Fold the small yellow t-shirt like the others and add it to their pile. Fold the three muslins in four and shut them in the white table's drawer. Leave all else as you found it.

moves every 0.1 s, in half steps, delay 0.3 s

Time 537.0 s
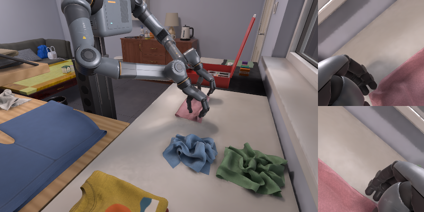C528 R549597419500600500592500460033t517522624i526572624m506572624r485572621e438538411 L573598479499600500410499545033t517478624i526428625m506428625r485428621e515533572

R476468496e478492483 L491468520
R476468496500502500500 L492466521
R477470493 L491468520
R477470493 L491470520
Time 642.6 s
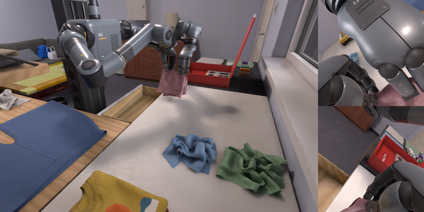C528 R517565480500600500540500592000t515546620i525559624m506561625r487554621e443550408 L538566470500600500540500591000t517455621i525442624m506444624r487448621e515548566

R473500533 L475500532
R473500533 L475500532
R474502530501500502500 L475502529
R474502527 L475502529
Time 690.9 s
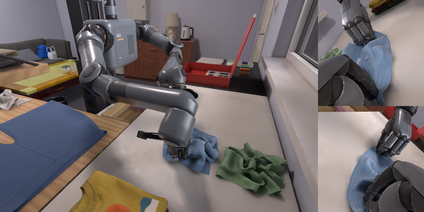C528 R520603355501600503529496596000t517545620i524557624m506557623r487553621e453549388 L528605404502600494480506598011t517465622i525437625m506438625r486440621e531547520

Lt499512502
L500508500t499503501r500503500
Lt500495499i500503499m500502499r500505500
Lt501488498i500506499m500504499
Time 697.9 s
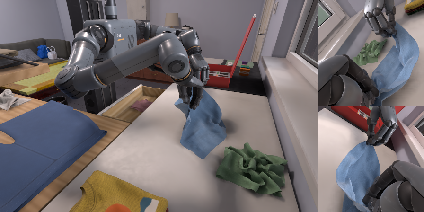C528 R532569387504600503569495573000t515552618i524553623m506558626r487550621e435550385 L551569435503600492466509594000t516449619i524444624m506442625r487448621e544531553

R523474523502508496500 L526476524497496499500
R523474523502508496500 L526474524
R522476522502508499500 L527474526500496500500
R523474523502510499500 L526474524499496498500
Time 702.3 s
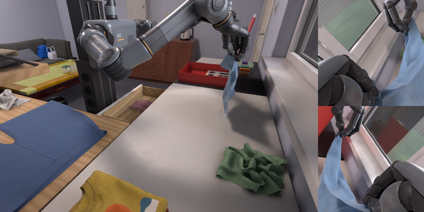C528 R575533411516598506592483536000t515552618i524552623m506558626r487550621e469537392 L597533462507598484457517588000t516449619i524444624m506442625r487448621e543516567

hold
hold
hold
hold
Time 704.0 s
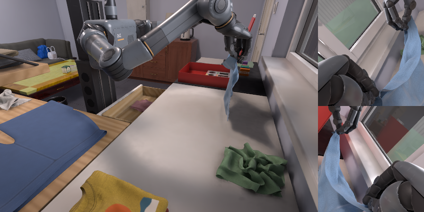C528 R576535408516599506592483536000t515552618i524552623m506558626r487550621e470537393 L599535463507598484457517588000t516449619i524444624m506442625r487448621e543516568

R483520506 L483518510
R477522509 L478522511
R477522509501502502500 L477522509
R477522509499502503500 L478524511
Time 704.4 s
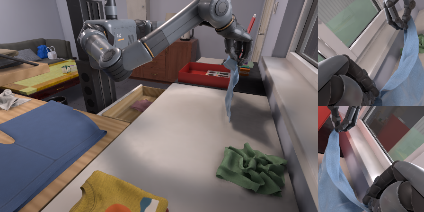C528 R575538408516599506592483536000t515552618i524552623m506558626r487550621e468538392 L597538465507598484456517588000t516449619i524444624m506442625r487448621e543518571

R478524511 L477524509501500502500
R478524511499500503500 L477522509
R477522509 L478522511501498502500
R479522508 L477524509
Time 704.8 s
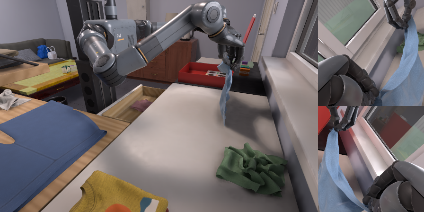C528 R570543410515599505592484535000t515552618i524552623m506558626r487550621e464542390 L593543467507599484456517588000t516449619i524444624m506442625r487448621e541520575

R479522508501502502500 L477524509
R478522511 L477522509
R478524511 L478524511
R479524508499500503500 L480522510
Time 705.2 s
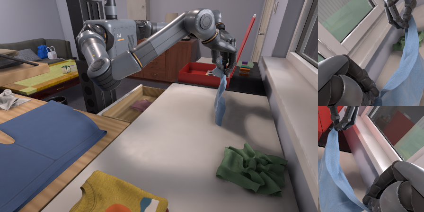C528 R566548412513599505593486534000t515552618i524552623m506558626r487550621e459545389 L588548469507599485455516588000t516449619i524444624m506442625r487448621e540522580

R479522508 L478524511503498501500
R477522509498502501500 L477524509e493496516
R477524509 L477524509e491498517
R477524509499502503500 L477520509
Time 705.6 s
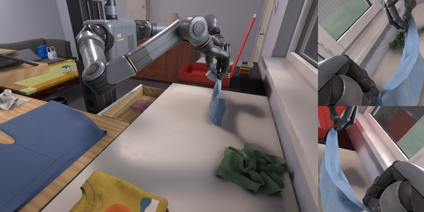C528 R561553414512599505593487534000t515552618i524552623m506558626r487550621e454548388 L583553471507599486454516588000t516449619i524444624m506442625r487448621e538524583

R477522509 L480522510
R478522511 L480524510501500502500
R480522510501500502500 L477522509
R479524508 L477522509500498500500
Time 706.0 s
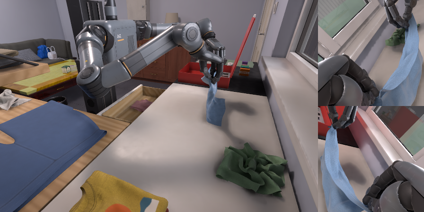C528 R556558416511599503594488532000t515552618i524552623m506558626r487550621e449551388 L578558473507599486454515587000t516449619i524444624m506442625r487448621e537524587

R477522509 L477522509
R478522511498502501500 L478524511
R480522510499502503500 L480522510501500502500
R480522510 L480522510503500501500
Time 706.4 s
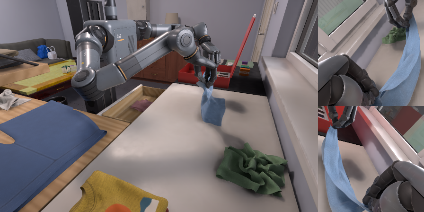C528 R551564418510599504594489532000t515552618i524552623m506558626r487550621e444554387 L573563475507599486453515587000t516449619i524444624m506442625r487448621e535526590

R479522508499500503500 L479522508503500501500
R479522508 L477522509
R480520510 L478522511501500502500
R480520510 L480522510
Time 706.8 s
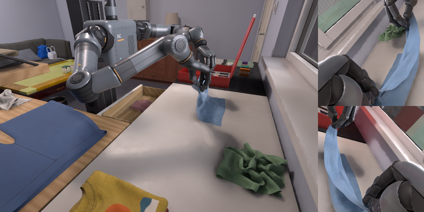C528 R547569420509600503595491531000t515552618i524552623m506558626r487550621e440555387 L569568477506599488453514587000t516449619i524444624m506442625r487448621e533527593

R479520508499500503500 L479520508503500501500
R479520508 L479520508
R480522510 L479522508501500502500
R480522510499500503500 L479520508501500502500
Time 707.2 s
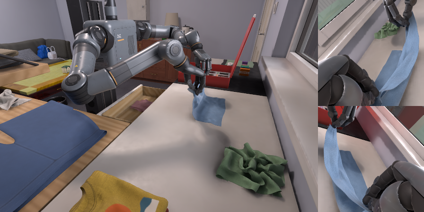C528 R543573422508600502595492531000t515552618i524552623m506558626r487550621e435557388 L564573479505599489453512587000t516449619i524444624m506442625r487448621e532529595

R478520511 L480520510
R480520510 L480522510503500501500
R479522508 L477522509
R479522508499500503500 L479520508501500502500
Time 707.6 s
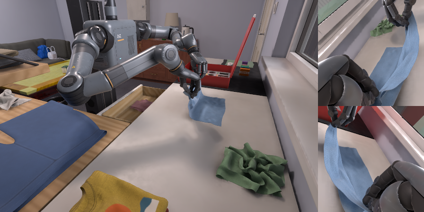C528 R538578424506600502595493531000t515552618i524552623m506558626r487550621e431558388 L560578481505599490453511587000t516449619i524444624m506442625r487448621e530531597

R480520510 L480520510501500502500
R480520510 L480522510503500501500
R479522508499500503500 L479520508
R479520508 L479520508501500502500
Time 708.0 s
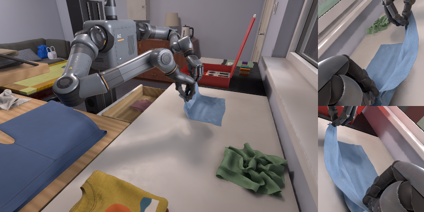C528 R534583426505600501595495531000t515552618i524552623m506558626r487550621e426560389 L555583483504600491453510588000t516449619i524444624m506442625r487448621e528533599

R480520510 L480522510
R480520510499500503500 L480522510503500501500
R480520510 L479520508
R489512504 L487512506501500502500
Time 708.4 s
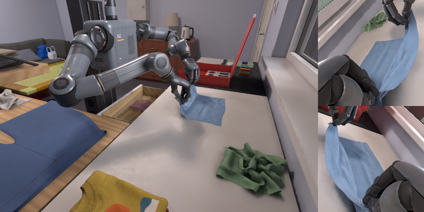C528 R529587428504600501595496531000t515552618i524552623m506558626r487550621e422560390 L551588486503600492453509588000t516449619i524444624m506442625r487448621e527535601

hold
hold
hold
hold
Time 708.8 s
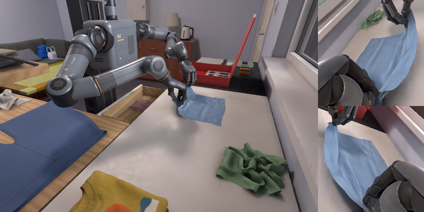C528 R526590429503600501595497531000t515552618i524552623m506558626r487550621e420561390 L548590487503600493453507588000t516449619i524444624m506442625r487448621e526536601

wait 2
R495504503 L495502503
R488506507 L490506506500502500500
R485506507 L486508508
R485506507 L485508509500502500500
R488508507 L486508508502502499500
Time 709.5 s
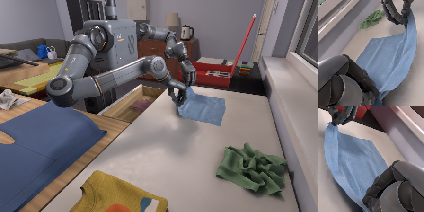C528 R526591430503600501595497531000t515552618i524552623m506558626r487550621e419561390 L547591487503600493453507588000t516449619i524444624m506442625r487448621e525536602

R488508507 L486508508502502499500
R485508507 L486508508500502500500
R485508507 L486506508500504500500
R488510507502500499500 L489512509500504500500
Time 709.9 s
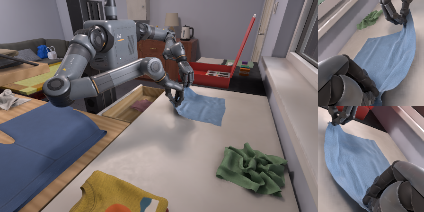C528 R523593431503600501595497531000t515552618i524552623m506558626r487550621e416561391 L544592489503600494454507589000t516449619i524444624m506442625r487448621e524536604

R490514506 L491518508500504500500
R490518506 L491520508500504500500
R491516505 L491518505500504500500e496498505
R493516504 L495516503500504500500
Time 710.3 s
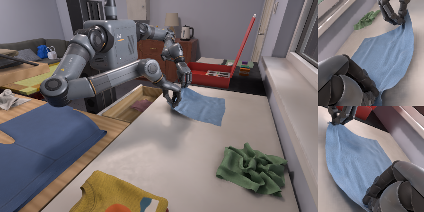C528 R520595433503600501595496531000t515552618i524552623m506558626r487550621e412562392 L542595491503600494457507590000t516449619i524444624m506442625r487448621e522537606

R497516502 L498516501500504500500
R500516500 L500518500
R502516499 L500516500500502500500
R500516500 L500516500500504500500
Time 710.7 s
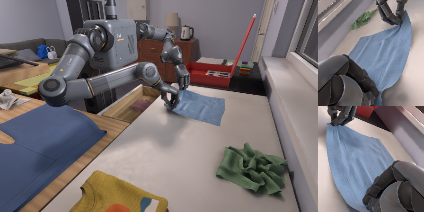C528 R518598434503600501595497531000t515552618i524552623m506558626r487550621e411563393 L540599492503600494460507591000t516449619i524444624m506442625r487448621e521537606

R498514501 L500516500
hold
R500502500
hold
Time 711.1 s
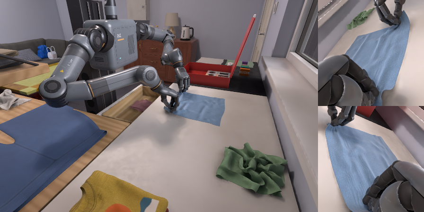C528 R519602434503600502595497531000t515552618i524552623m506558626r487550621e410564394 L540603492503600494462507592000t516449619i524444624m506442625r487448621e521539606

hold
R499502498 L498504501
R501504497 L498508501
hold
R500500500
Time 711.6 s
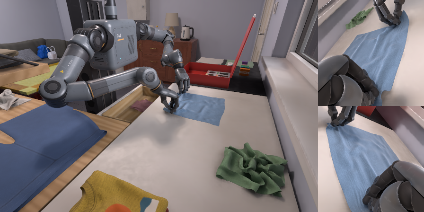C528 R518603433503600501595496531000t515552618i524552623m506558626r487550621e410564394 L540604492503600494462507592000t516449619i524444624m506442625r487448621e521539606

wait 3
R500502500 L500502500
hold
L500504500
hold
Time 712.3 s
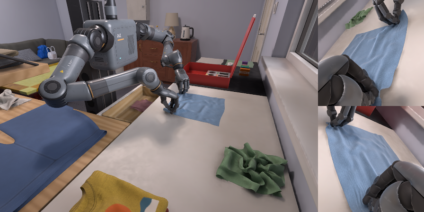C528 R518603433503600501595496531000t515552618i524552623m506558626r487550621e410564394 L540604492503600494462507592000t516449619i524444624m506442625r487448621e521540606

R500502500
L500502500t505479488
Rt505512494i499489495m500490495r500502500 L499500503t504487493i499513494m500509495r500499500
R497500499t503497501i500498499m500495497r499506500 L499498505t502503501i500504498m500503498r500496500
Rt502483505i501507501m500502499r499511500 L499496505t501517504i500496500m500498499r499492500
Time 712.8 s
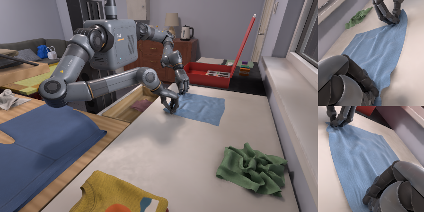C528 R518603433503600501595496531000t515552618i524552623m506558626r487550621e410564394 L540605492503600494462507592000t516449619i524444624m506442625r487448621e521540606

R497498499t502484505i500505501m500500499r499507500 L498496504t501517505i500497501m500498501r499494500
R497498499t503478505i501509501m500506500r499507500 L498498504t501516504i501494501m500494501r499493500
R497500499t501492502i500504501m500502500r500502500 L498500504t500507501i500497500m500497500r500497500
R497500499t500494500i501506500m500506500r500505500 L498500504t500506500i500495500m500495500r500495500
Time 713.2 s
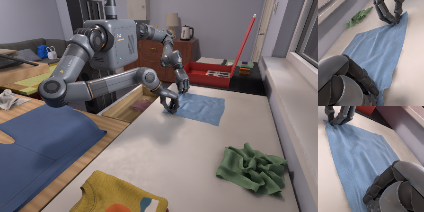C528 R518603433503600502595497531001t516540622i524557624m506558625r486559621e409564394 L540604493503600494462507592003t517461622i525442624m506442624r486441621e520539606

R496500498t500500499i500502500m500502500r500502500 L499500505t500501500i500499500m500499500r500499500
Rt500496500i500505500m500505500r500505500 L499500505t500505500i500495500m500495500r500496500
R497500499t500498500i500502500m500502500r500502500 L497500507t500502500i500498500m500498500r500498500
R497500499t500495500i500505500m500505500r500505500 Lt500505500i500495500m500495500r500495500
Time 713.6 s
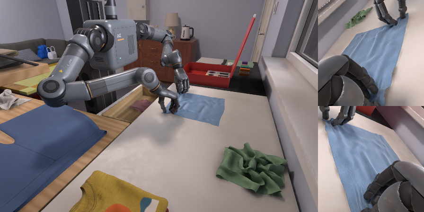C528 R517603433503600501595496531017t517530624i525563625m506563624r486563621e409563394 L539604494503600494462507592016t517470624i525437624m506437625r486436621e519538607

R497500499t500498500i500502500m500502500r500502500 L498500504t500502500i500498500m500498500r500498500
R497500499t500495500i500504500m500504500r500505500 L498500504t500505500i500495500m500495500r500495500
R497500499t500498500i500502500m500502500r500502500 L498500504t500502500i500498500m500498500r500498500
R497500499t500495500i500505500m500505500r500505500 L498500504t500505500i500495500m500495500r500495500
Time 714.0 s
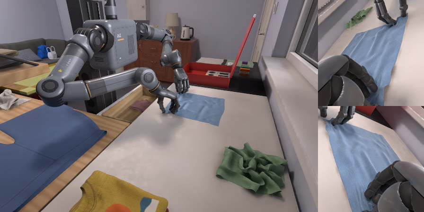C528 R517603433503600502595496531025t517526624i525568625m506568625r486568621e408563394 L539604495503600494462507592024t517474624i525433624m506433625r486432621e519538608

L499500505m500497500
R499500498
Rt500499500 L498500501t500502500
hold
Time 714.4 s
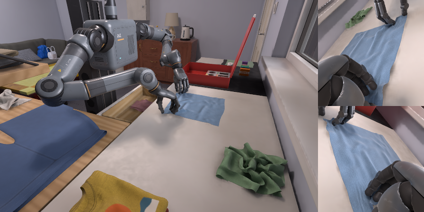C528 R516603433503600502595496531034t517522624i526572625m506572625r485572621e407562394 L538604496503600494462507592033t517478624i526428624m506428625r485428621e518537609

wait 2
R503486501499502498500 L503486498t500501500m500499500
R506472499499504498500t500499500i500501500m500501500r500501500 L506472499500498500500t500502500i500499500r500499500
R508468498498504501500 L506466499500496500500t500501500
R509472499498506501500 L510470497500494500500t500501500m500499500
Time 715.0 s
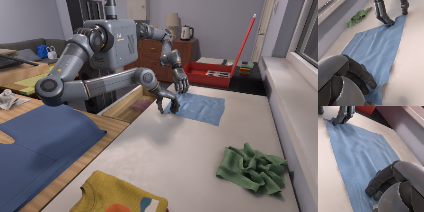C528 R516603432503600501595496531036t517521624i526573625m506573625r485573621e407562394 L538604496503600494462507592035t517479624i526427624m506427625r485427621e518536609

R518480499500516500500t500499500 L522480489500484500500
R528488497500524500500t500499500i500501500m500501500r500501500 L532488483500472500500t500501500i500499500m500499500r500499500
R532494495500528500500t500499500 L536492483500468500500
R534494494500530500500t500499500i500501500m500501500r500501500 L538494482500468500500t500501500m500499500r500499500
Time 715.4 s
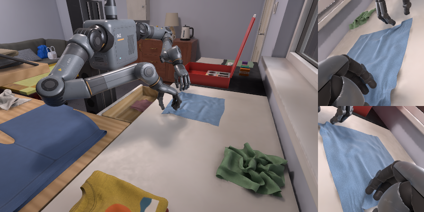C528 R518596432504600500596497526037t517520623i526574625m506574625r485574621e411563393 L540597495503600494458507590038t517480624i526426624m506426625r485426621e519535608

R532494495500530500500t500499500 L538494482499468498500
R532492495500528500500t500498500i500501500m500501500r500501500 L538494482499468498500t500501500i500499500m500499500r500499500
R532492495500528500500 L536494483502470499500
R534496494500530500500i500501500m500501500r500501500 L538494482502470499500t500501500i500499500m500499500r500499500
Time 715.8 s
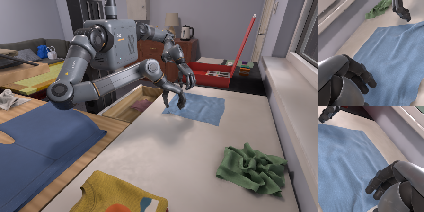C528 R525595431503600500600497504039t517519623i526575625m506575625r485575621e419569396 L548596491504600494437507578039t517481624i526425624m506425625r485425621e523542603

R538506493500530500500 L541504480500468500500
R544512495500530500500t500499500i500501500m500501500r500501500 L545512478500468500500t500502500i500499500m500499500r500499500e521526453
R546516495498530501500 L547516477500468500500e521524450
R544518495498530501500 L542518477500470500500
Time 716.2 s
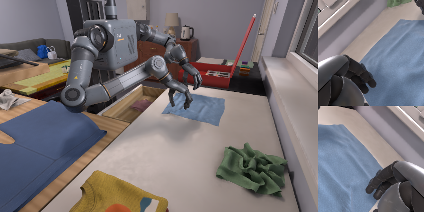C528 R533594429503600499598497482042t517518623i526576625m506576625r485576621e429574399 L557595487506600496421507561041t516482624i526424624m506424625r485424621e527548594

R526516496499518498500 L527518486500482500500
R507514500 L507516496
R498516501 L498516501
R498516501500500500500 L498516501
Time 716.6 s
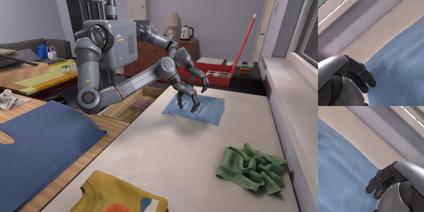C528 R542597428503600499592497460043t516517623i526577625m506577625r485577621e438577404 L566598482506600497409507541043t516483623i526424624m506423625r485423621e530553585

R500518500 L500518500
R500516500 L500518500
R500508500
R500502500
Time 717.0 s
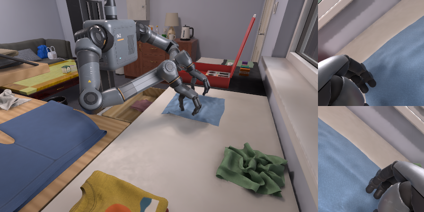C528 R542601428503600498591496460043t516517623i526577625m506577625r485577621e437578404 L567602482506600497409507541044t516484623i526424624m506423625r485423621e530555585

L500500500
hold
hold
R500502500 L500502500
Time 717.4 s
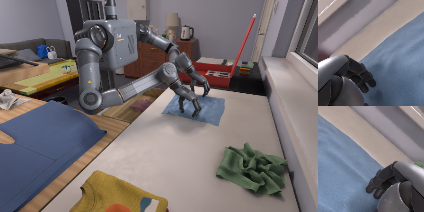C528 R542603428503600498592496460043t516517623i526577625m506577625r485577621e437579405 L567604482506600497409507541044t516484623i526424624m506423625r485423621e529555585

R500506500 L500506500
R498508501 L500508500
R500506500 L500508500
R500508500
Lt501500500
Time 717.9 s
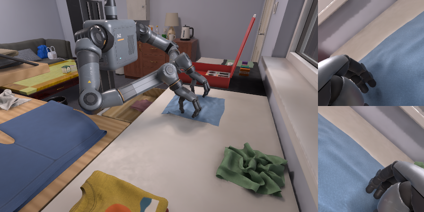C528 R542604428503600498592496460043t516517623i526577625m506577625r485577621e437579405 L567604482506600497409507541044t516484623i526424624m506423625r485423621e529556585

L501510502
hold
L500508500t502500501
Rt501499501
hold
Rt501500500i500499500r500498500 Lt501498500i500502500m500502500r500501500
Rt501505500i500497500m500498500r501494500 Lt501495500r501506500
Rt501511498i499493499m500496499 Lt501488498i500506499m500504499
